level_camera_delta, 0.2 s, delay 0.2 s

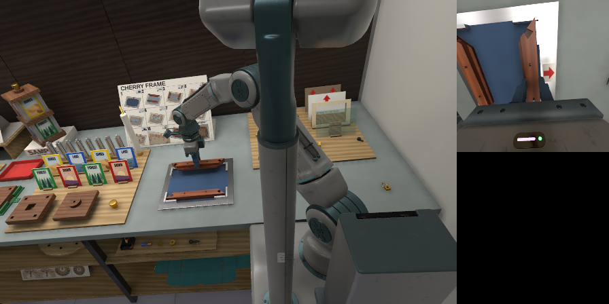R -216 711 833, 0 100 0, 0 0 100, 24. Base. Camera 768, -8 63 77, 99 13 0

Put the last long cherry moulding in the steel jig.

R500505500500500500490
